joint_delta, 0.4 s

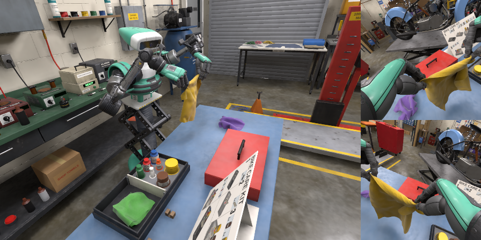R joints 76 53 -25 99 78 -88 30, 553 -246 356, 8 39 -92, 98 14 14, 0, tips 14 41 125, 22 50 126, 5 45 123, -10 43 56, -22 42 51. L joints 129 24 -94 92 85 -60 73, 552 -79 356, 8 -36 -93, -98 14 -14, 0, tips 15 -42 125, 25 -50 125, 7 -51 127, -10 -43 56, -22 -41 51. Torso joints 226. Base. Camera 1037 -955 663, -51 70 -49, 82 56 -5

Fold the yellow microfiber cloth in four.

Rt505531486i497485494m499493495r500500500l500500500 L500500500500500500500501t503470486i495512494m497518490r500500500l501500500 B500500500
